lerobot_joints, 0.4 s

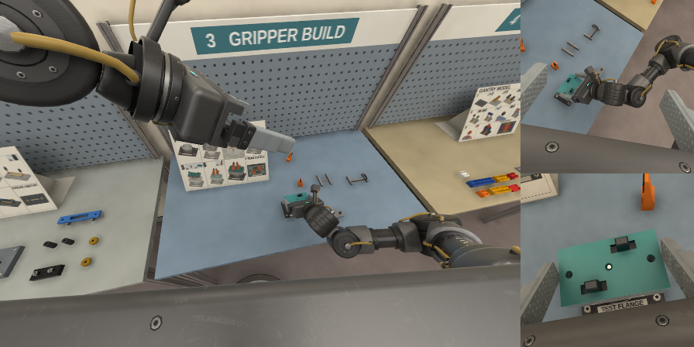R joints 33 40 -97 120 54 -66 -143, 461 -186 956, 74 10 -67, 14 -99 0, 99. L joints 138 29 -87 144 -42 -5 -13, 335 -17 1449, 32 -74 -59, -88 -47 12, 110. Torso joints 925. Base. Camera 123 -5 1612, 59 -4 -80, -6 -100 0
{"right_j1.pos": 33.0, "right_j2.pos": 39.8, "right_j3.pos": -96.7, "right_j4.pos": 119.6, "right_j5.pos": 53.9, "right_j6.pos": -65.9, "right_j7.pos": -143.4, "right_grip.pos": 90, "left_j1.pos": 137.7, "left_j2.pos": 28.9, "left_j3.pos": -86.6, "left_j4.pos": 143.9, "left_j5.pos": -41.7, "left_j6.pos": -4.8, "left_j7.pos": -13.1, "left_grip.pos": 100, "t1.pos": 924.7, "forward.pos": 0.0, "left.pos": 0.0, "turn_left.pos": 0.0}

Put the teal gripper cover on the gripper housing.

{"right_j1.pos": 33.3, "right_j2.pos": 40.2, "right_j3.pos": -96.2, "right_j4.pos": 119.6, "right_j5.pos": 51.2, "right_j6.pos": -66.3, "right_j7.pos": -141.0, "right_grip.pos": 100, "left_j1.pos": 137.6, "left_j2.pos": 28.9, "left_j3.pos": -86.6, "left_j4.pos": 143.8, "left_j5.pos": -41.7, "left_j6.pos": -4.8, "left_j7.pos": -13.2, "left_grip.pos": 100, "t1.pos": 924.6, "forward.pos": -0.1, "left.pos": 0.0, "turn_left.pos": 0.0}
